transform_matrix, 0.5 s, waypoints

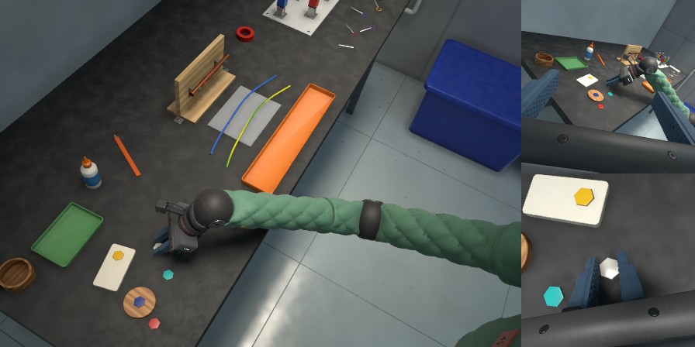R 847 108 17, 45 44 -78, 70 -72 0, 22. L 568 501 261, 73 -68 -7, -66 -73 19, 110. Camera 454 425 1054, 25 -51 -82, -81 -58 11
right matrix: 0.562 0.696 0.448 0.847 0.542 -0.718 0.436 0.108 0.625 -0.002 -0.781 0.017; gripper: 0.022
left matrix: 0.179 -0.660 0.730 0.568 0.091 -0.727 -0.680 0.501 0.980 0.188 -0.070 0.261; gripper: 0.110

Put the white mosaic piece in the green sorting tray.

right matrix: 0.581 0.670 0.462 0.865 0.522 -0.742 0.420 0.119 0.624 -0.003 -0.781 0.048; gripper: 0.019
left matrix: 0.178 -0.660 0.730 0.568 0.090 -0.728 -0.680 0.501 0.980 0.186 -0.070 0.261
